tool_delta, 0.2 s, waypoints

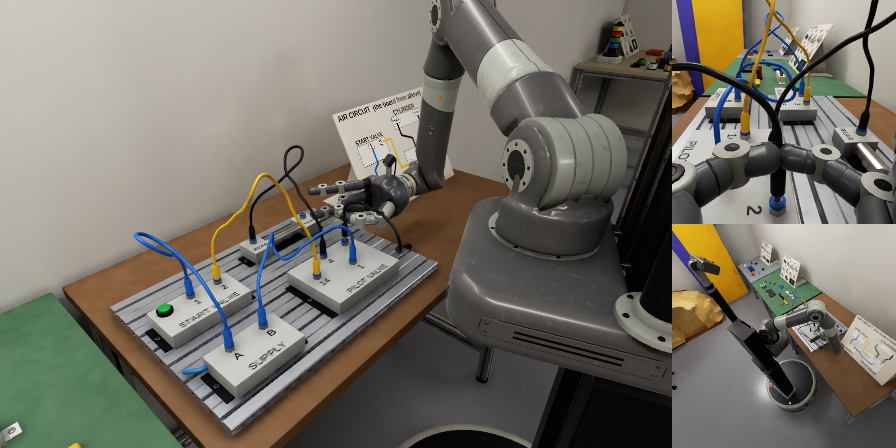R 14 469 843, -76 8 -65, -65 0 76, 0, tips 0 -15 159, 30 103 173, 0 5 162, -30 94 176. Base. Camera 590, 0 50 87, 100 1 0

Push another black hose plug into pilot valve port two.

R497501499500500500500t500517489i500505497m500475481 B500500500
